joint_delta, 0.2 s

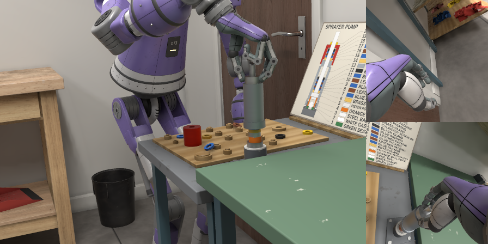R joints 87 38 -37 69 70 -77 -24, 648 -248 980, 0 0 -100, 77 63 1, 27, tips 15 27 124, 24 69 125, 6 68 125, -10 42 56. L joints 17 30 -59 48 -91 -26 151, 197 276 435, 0 0 -100, -100 1 0, 34, tips 15 -22 124, 21 -72 125, 4 -71 126, -12 -72 122. Torso joints 429. Base. Camera 1365 -990 1121, -78 59 -22, 62 78 -7

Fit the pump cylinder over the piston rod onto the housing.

R495500500503499504501485t502530489i497482495m500486495r500501500 L500500499499498499503501t500500500i500501500m500500500r500500500 B500500500
